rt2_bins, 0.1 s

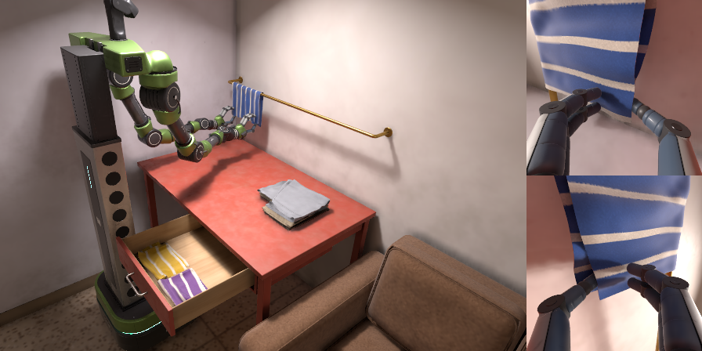R 786 41 1023, 88 -2 47, -47 1 88, 36, tips 0 -27 145, 12 26 147, -12 26 147. L 791 259 1009, 90 -2 43, 43 -1 -90, 36, tips 0 27 145, 12 -26 147, -12 -26 147. Base. Camera -534 -1519 1747, 59 65 -47, 76 -65 4

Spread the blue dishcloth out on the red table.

0 128 128 128 128 128 128 182 128 128 128 128 128 128 128 128 128 128 128 128 128 128 128 181 128 128 128 128 128 128 128 128 128 128 128 128
